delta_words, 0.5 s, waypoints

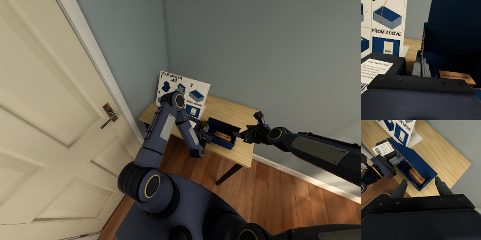R 324 532 351, -13 74 66, 90 -19 39, 74. L 183 682 478, 41 18 89, 91 -3 -42, 2. Base. Camera 783, 0 78 62, 100 0 0

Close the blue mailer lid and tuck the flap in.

R left 9 up 44 away 40 tipnear 15 ccw 17 tipright 3 L right 0 tipaway 0 close 2 B500500500
